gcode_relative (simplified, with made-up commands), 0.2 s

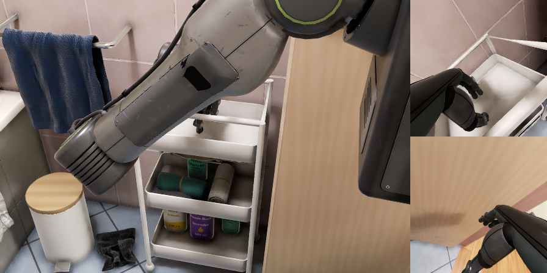R 447 -407 678, 0 0 -100, 100 0 0, 114, tips 18 -13 147, 25 124 148, 5 125 149, -15 125 145, -33 123 122. L 492 510 574, -4 2 -100, -99 12 4, 44, tips 18 -24 148, 28 -86 149, 7 -85 149, -12 -48 78, -26 -46 71. Camera -431 242 1254, 76 22 -61, 28 -96 0

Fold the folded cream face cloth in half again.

T2 G91 G1 X-1.2 Y-4.9 Z0.7 A-0.1 B0.3 C-8.1 S39.7
T2 M100 (thumb) -0.5 -1.8 0.0
T2 M100 (index) 0.0 3.6 0.0
T2 M100 (middle) 0.0 2.6 0.0
T2 M100 (ring) 0.1 0.0 1.4
T2 M100 (little) 0.7 0.0 0.0
